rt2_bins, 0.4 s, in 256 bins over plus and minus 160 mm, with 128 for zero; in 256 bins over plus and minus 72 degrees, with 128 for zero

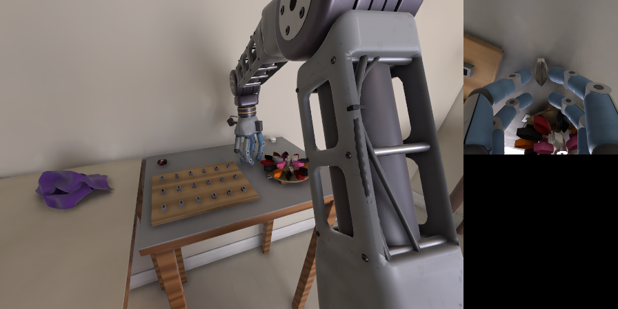R 852 -93 24, -12 -8 -99, 49 -87 1, 20, tips 18 -18 147, 18 18 147, -18 17 147, -18 -19 147. Base. Head -19 28. Camera 327 160 344, 83 -29 -47, -33 -94 0

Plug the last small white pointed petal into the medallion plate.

0 128 128 130 128 128 128 234 128 130 128 128 126 128 128 124 128 128 133 128 128 128 128 128 128
